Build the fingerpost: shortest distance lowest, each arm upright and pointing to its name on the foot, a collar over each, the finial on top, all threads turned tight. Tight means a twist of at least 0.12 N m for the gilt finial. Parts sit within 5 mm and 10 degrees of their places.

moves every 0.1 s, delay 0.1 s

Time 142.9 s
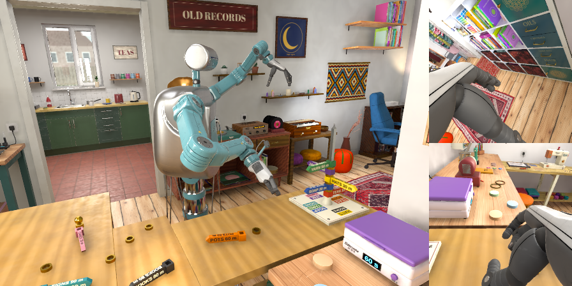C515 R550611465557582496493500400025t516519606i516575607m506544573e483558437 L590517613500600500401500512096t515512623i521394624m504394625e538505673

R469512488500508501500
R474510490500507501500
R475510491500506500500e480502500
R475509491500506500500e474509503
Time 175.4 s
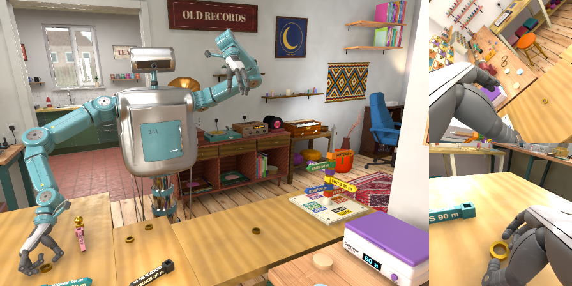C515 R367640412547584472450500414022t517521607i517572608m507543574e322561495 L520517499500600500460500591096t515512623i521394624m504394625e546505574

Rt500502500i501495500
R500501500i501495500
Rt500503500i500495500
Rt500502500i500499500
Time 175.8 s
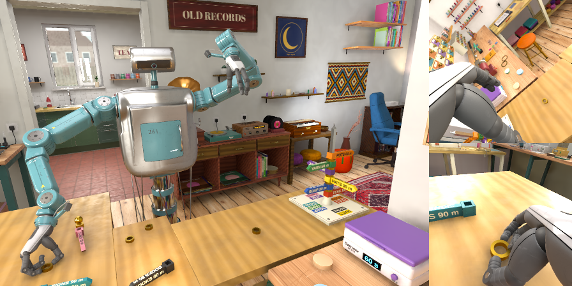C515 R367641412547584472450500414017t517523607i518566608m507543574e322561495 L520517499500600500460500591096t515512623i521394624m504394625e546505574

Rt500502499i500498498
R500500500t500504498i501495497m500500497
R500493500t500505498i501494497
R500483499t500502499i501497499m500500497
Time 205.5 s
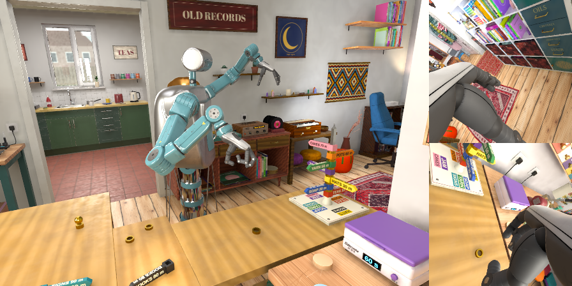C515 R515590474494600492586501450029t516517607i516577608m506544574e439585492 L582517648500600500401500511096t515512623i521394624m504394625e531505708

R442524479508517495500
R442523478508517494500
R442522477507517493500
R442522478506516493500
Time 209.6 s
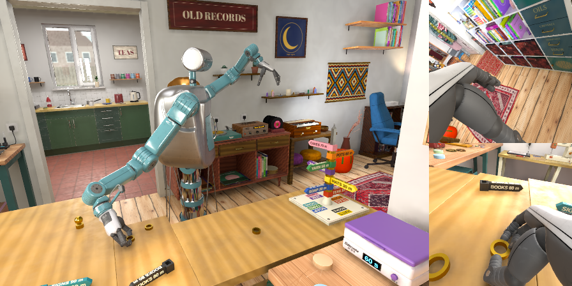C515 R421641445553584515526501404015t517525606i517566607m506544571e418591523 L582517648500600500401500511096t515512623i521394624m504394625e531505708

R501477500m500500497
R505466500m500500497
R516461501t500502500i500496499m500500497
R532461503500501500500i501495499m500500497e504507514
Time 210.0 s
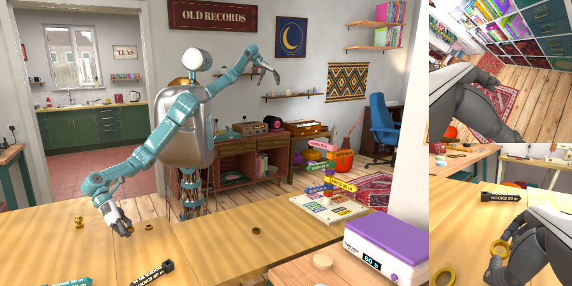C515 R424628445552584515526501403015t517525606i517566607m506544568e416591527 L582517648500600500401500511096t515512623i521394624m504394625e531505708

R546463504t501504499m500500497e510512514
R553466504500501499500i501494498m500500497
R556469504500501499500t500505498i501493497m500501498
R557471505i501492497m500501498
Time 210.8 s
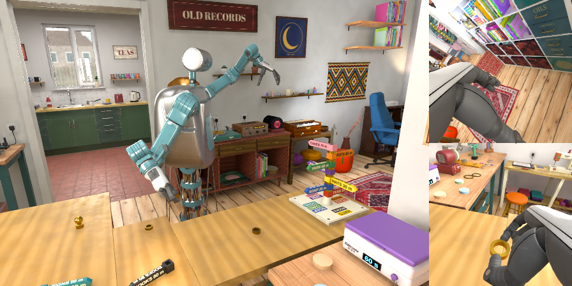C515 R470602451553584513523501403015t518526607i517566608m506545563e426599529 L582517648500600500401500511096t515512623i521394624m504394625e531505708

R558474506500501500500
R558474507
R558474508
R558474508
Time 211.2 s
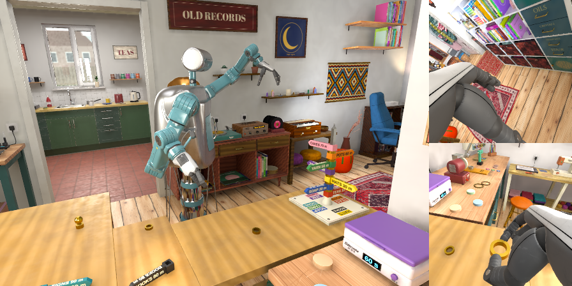C515 R495591455553584512522501402015t518526607i517566608m506545563e433599518 L582517648500600500401500511096t515512623i521394624m504394625e531505708

R557474509500499499500
R557473509500498499500
R557473510500498499500
R557473510500497500500
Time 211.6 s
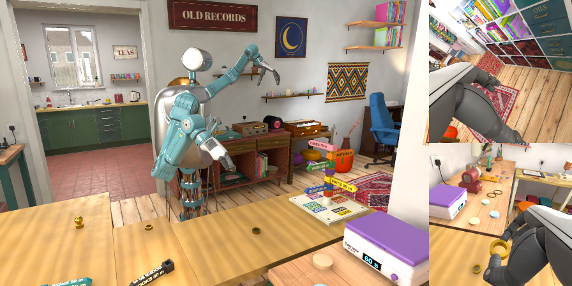C515 R519579461553584513524500403015t518526607i517566608m506545563e446595501 L582517648500600500401500511096t515512623i521394624m504394625e531505708

R557474509500497500500
R557473509500496500500
R558473509500495499500
R557473509500495499500
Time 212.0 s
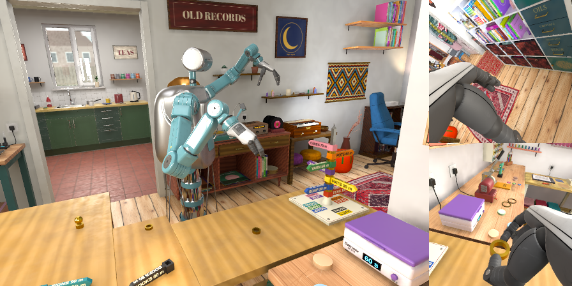C515 R544568466552584516529500404015t518526607i517566608m506545563e464583485 L582517648500600500401500511096t515512623i521394624m504394625e531505708

R557473509500495499500
R558474510500494499500e544466483
R559475512500493499500e548471492
R559477514500492499500e552476501
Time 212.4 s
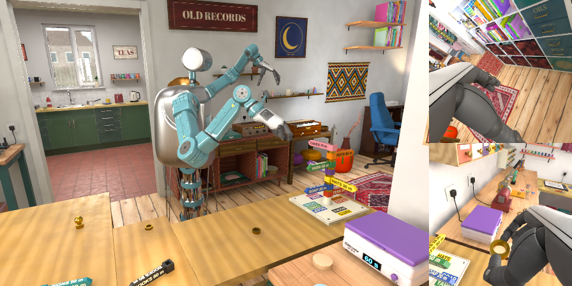C515 R568557471550584519536500407015t518526607i517566608m506545563e483568478 L582517648500600500401500511096t515512623i521394624m504394625e531505708

R560479517500491499500
R560483521500490499500
R560486525500489499500
R560490528500489499500
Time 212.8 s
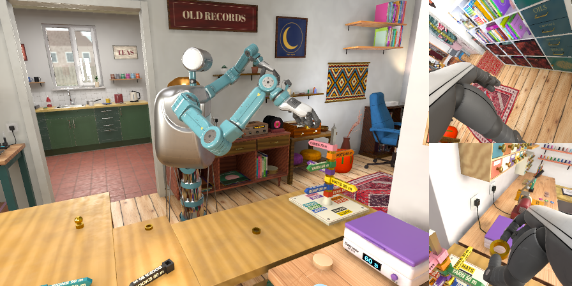C515 R592550480547585526548500412015t518526607i517566608m506545563e505560484 L582517648500600500401500511096t515512623i521394624m504394625e531505708

R557493529500488498500
R552495529500488498500
R542496524500491499500
R529498517500494499500
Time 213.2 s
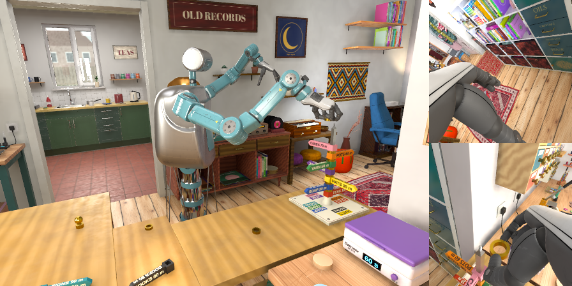C515 R612547492543584532560500420015t518526607i517566608m506545563e520553495 L582517648500600500401500511096t515512623i521394624m504394625e531505708

R516499511500496499500
R507500505t499504498
Rt499502499i501495498
Rt499501499i501496498
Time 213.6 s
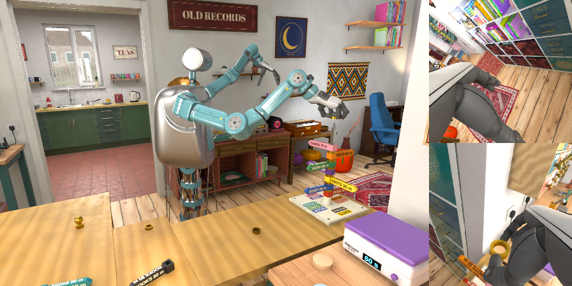C515 R616547494542584533562500422015t517526607i517566608m506545563e522552498 L582517648500600500401500511096t515512623i521394624m504394625e531505708

Rt499501499m500500501
R500500501m500500502
R500501500
R500506499501499499500
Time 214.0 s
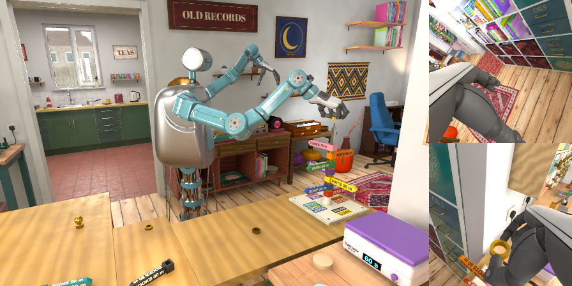C515 R616547495543584533562500422015t517526607i518566608m506545565e522552498 L582517648500600500401500511096t515512623i521394624m504394625e531505708

R500512497
R499517498501500499500
R499518499
R500518500
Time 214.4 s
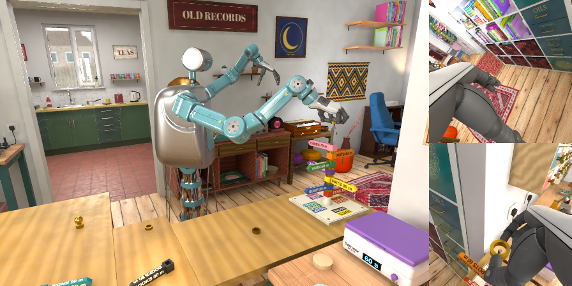C515 R616553494544583535563500422015t517526607i518566608m506545565e520557497 L582517648500600500401500511096t515512623i521394624m504394625e531505708

R500518500
R500521500
R500526500
R500530500
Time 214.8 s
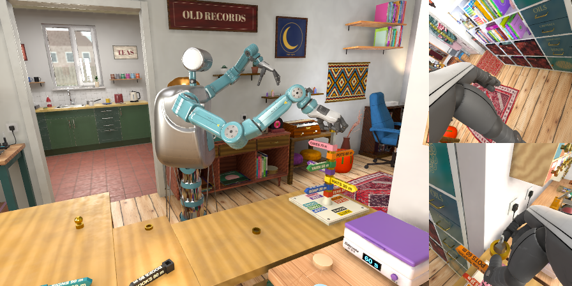C515 R616562494543583535563500422015t517526607i518566608m506545565e518562497 L582517648500600500401500511096t515512623i521394624m504394625e531505708

R500530500i501497498
R500523500t500501500i500499500
R500514500t500499500i500501500
Rt500498500
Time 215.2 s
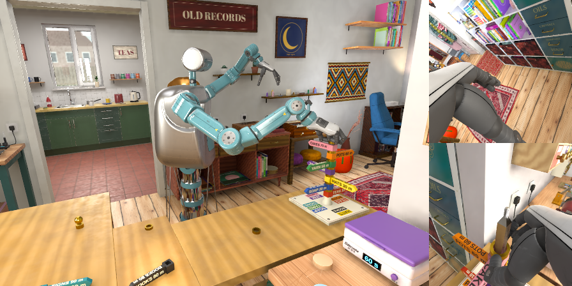C515 R616572494544583535563500422016t517525607i518567608m506545565e515567497 L582517648500600500401500511096t515512623i521394624m504394625e531505708

Rt500497500i500502500
R500497500t500497500i500502500
R500494500t499495500i499507500m500500501
R500491500t499494500i499509499m500499505
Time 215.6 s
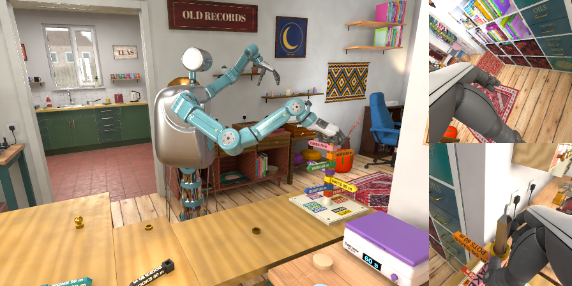C515 R616571494544583535563500422021t517522607i517570608m506545565e515567497 L582517648500600500401500511096t515512623i521394624m504394625e531505708

R500489501m500500506
R500492501m500500506
R500497500i499501500m500499505
hold
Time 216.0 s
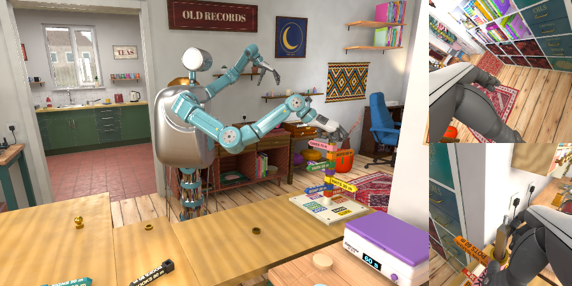C515 R616568494543583535563500422029t516517607i516577607m506544572e516565497 L582517648500600500401500511096t515512623i521394624m504394625e531505708

hold
Rt501500501i500501502m500500501
Rt502496508i499506510
Rt502486515i498517516
Rt498477515i499522514
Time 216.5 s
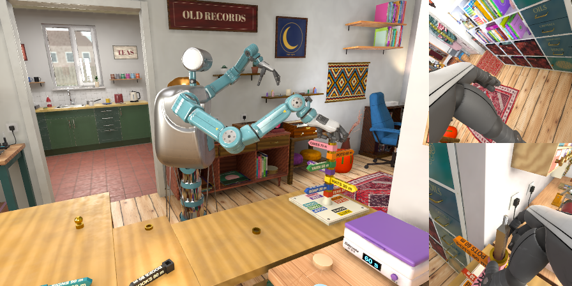C515 R616568494543583535563500422037t518512615i515585618m506543574e516565497 L582517648500600500401500511096t515512623i521394624m504394625e531505708

Rt498476509i501518507
hold
Ri501505499
Rt500497499
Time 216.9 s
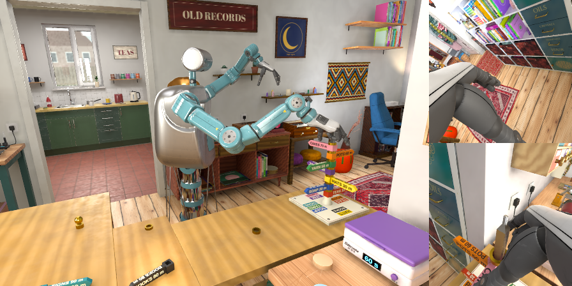C515 R616568494543583535563500422069t516489623i515603624m506543574e516565497 L582517648500600500401500511096t515512623i521394624m504394625e531505708

hold
hold
hold
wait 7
R495495496t500508502i500491502e496497494
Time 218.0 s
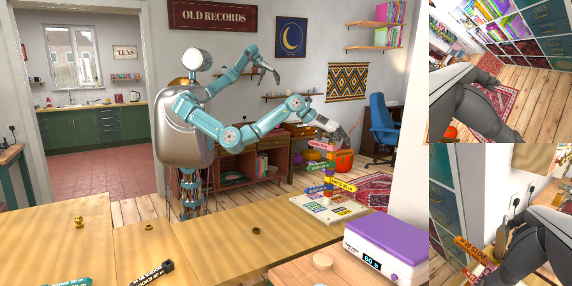C515 R616568494543583535563500422072t516488623i515606623m506543574e516565497 L582517648500600500401500511096t515512623i521394624m504394625e531505708

R488491491t500514502i500485502e492496489
R477486484500500501500t500517501i500483501
R467485478499500502500i500487500
R457493474497499505500t500510500i500488500
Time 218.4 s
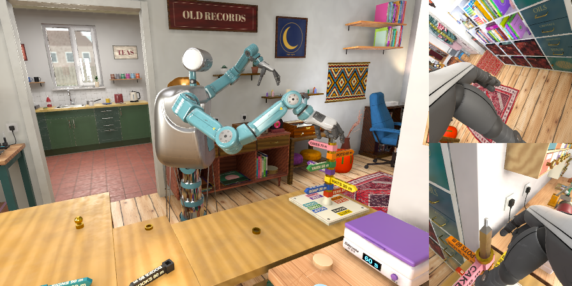C515 R608563487543584534563500422047t516504624i515588625m506543574e510564490 L582517648500600500401500511096t515512623i521394624m504394625e531505708

R450503473495499508500t499507500i499494500
R447512474493499510500t500507500i500494500
R447518476492500511500i500496500
R447521477492499511500t500504500
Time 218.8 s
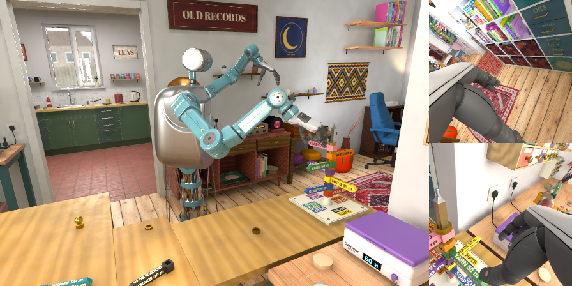C515 R586568475531592525563500422035t515512624i515580625m506543574e494565480 L582517648500600500401500511096t515512623i521394624m504394625e531505708

R448522477492499511500t500503500i500498500
R448522476492499512500t499500500i500498500
R448522476492500512500t500505500i500494500m500500499
R449522477492500512500t500501500i500499500m501500500
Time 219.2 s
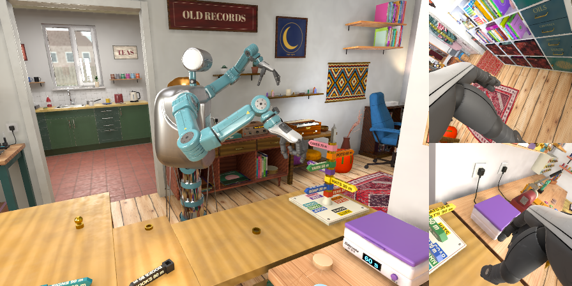C515 R563577463517598513564499423031t515514624i515577625m506543574e473561473 L582517648500600500401500511096t515512623i521394624m504394625e531505708

R449523478492499512500t500506500i500495500m500500499
R448523477492499512500t500499500i500503500m500500501
R448524477492500511500t500499500
R447524477492500511500t500498500
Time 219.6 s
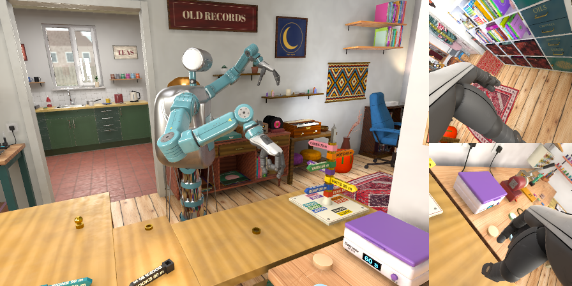C515 R541587452501600501565500424029t515516624i515576625m506543574e457565474 L582517648500600500401500511096t515512623i521394624m504394625e531505708

R447524476492500512500
R447525476491500512500
R447525477491500512500
R447525477492500512500
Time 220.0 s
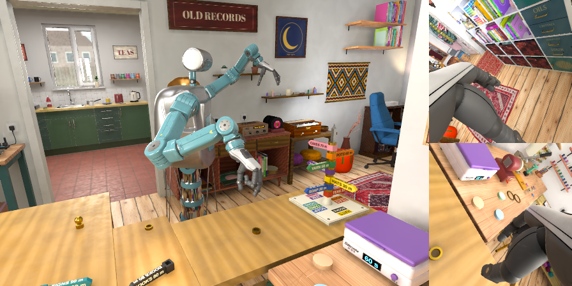C515 R519597440486598487565500424030t515516624i515578625m506543575e443573481 L582517648500600500401500511096t515512623i521394624m504394625e531505708

R448524477492500511500
R448524477491499511500e469503520
R448524477491499511500
R448524477491500511500
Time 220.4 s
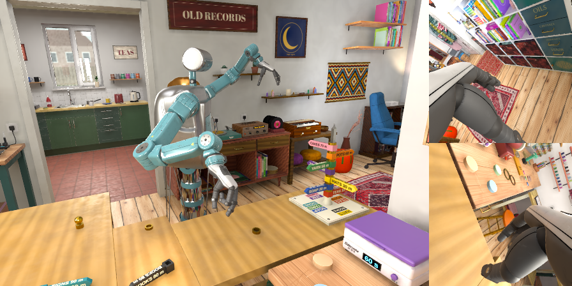C515 R496607429471592474566500425030t515516624i515578625m506543575e429575489 L582517648500600500401500511096t515512623i521394624m504394625e531505708

R448524478491500511500
R448524478491500511500
R449524478492500511500
R452523479492499510500e485497513
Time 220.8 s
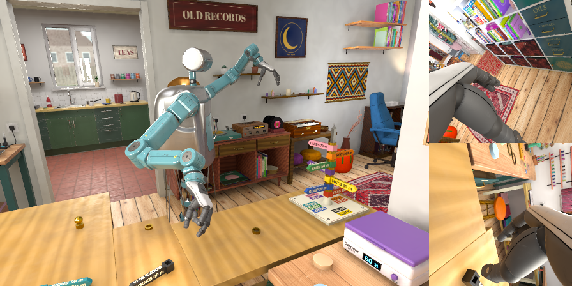C515 R474616418458583463566500425030t515516624i515578625m506543575e420576497 L582517648500600500401500511096t515512623i521394624m504394625e531505708

R458520481493499509500
R470514487495500506500
R482508492496500504500
R492504497
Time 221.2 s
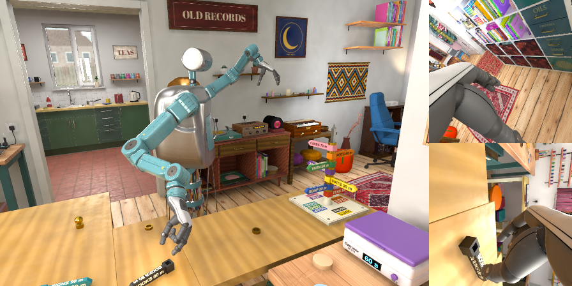C515 R460622411451575456567500426030t515516624i515578625m506543575e417575500 L582517648500600500401500511096t515512623i521394624m504394625e531505708

R498501499
hold
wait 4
R501500501
hold
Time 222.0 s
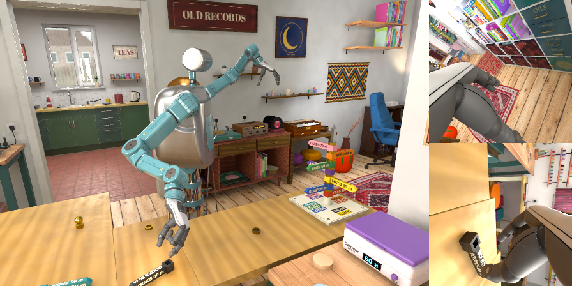C515 R460623410450574455567500426030t515516624i515578625m506543575e417575500 L582517648500600500401500511096t515512623i521394624m504394625e531505708

R500500500
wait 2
R501504498t500502500i500499500
R502510496t500507499i500495499m500500499
R503518495t500503500i500498500m500500499
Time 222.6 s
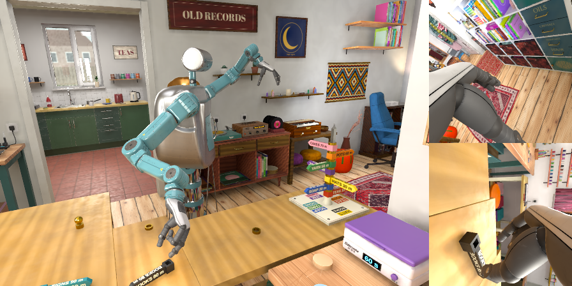C515 R460624410450574455567500426029t515516624i515577625m506543575e418576500 L582517648500600500401500511096t515512623i521394624m504394625e531505708

R503523496t500503500i500498500
R502523498t501507499i501493499m500500498
R500519500t500504500i500496500m500500501
R500513500t500503500i500496500m500500501
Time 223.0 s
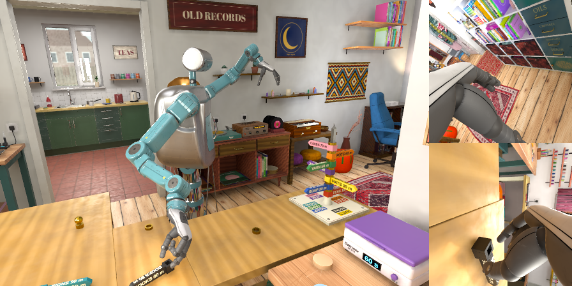C515 R461633409450574455567500426020t516523624i516572625m506543573e422580500 L582517648500600500401500511096t515512623i521394624m504394625e531505708

R500507500t499502501i499498501
R500504500t500503500i500497500
Rt500504500i500496500
Rt500505500i500495500
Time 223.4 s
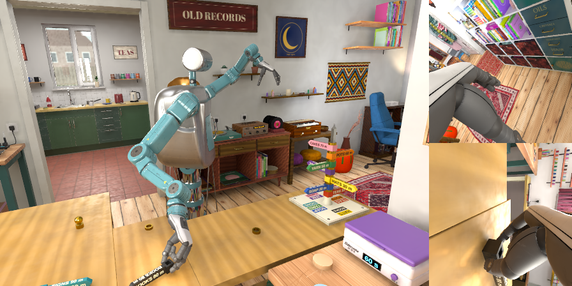C515 R461636408450574455567500426016t515526624i515569625m506543574e422581500 L582517648500600500401500511096t515512623i521394624m504394625e531505708

hold
Rt500501500i500498500
Rt501506498i501494498m500500499
R500498500t501512496i502487496m500500497
R500491500t501518494i502483494
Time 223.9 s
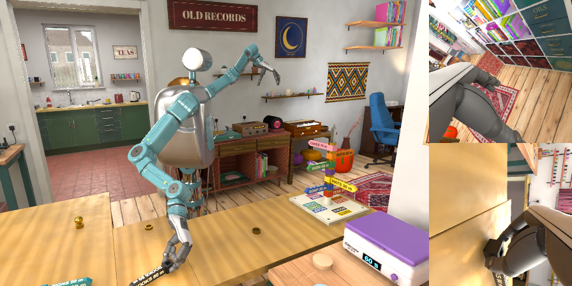C515 R461636409450574455567500426011t515528624i516566625m506543574e422581500 L582517648500600500401500511096t515512623i521394624m504394625e531505708

R500482500t501517495i502484495m500500497
R503472501i502484495m500500497
R509463504m500500497e491484493
R524462511m500500497
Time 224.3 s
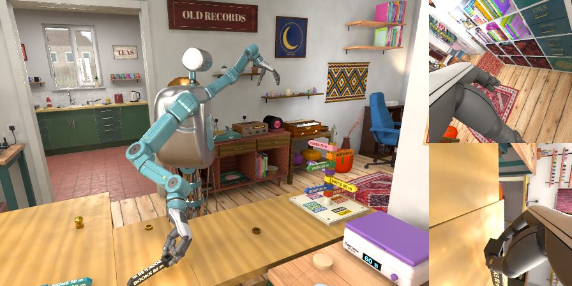C515 R462627409450574455567500426010t515529624i515565625m506543570e419577499 L582517648500600500401500511096t515512623i521394624m504394625e531505708

R540465518m500500497
R550470522500499500500
R554475524m500500497
R556478525500500501500e528499476
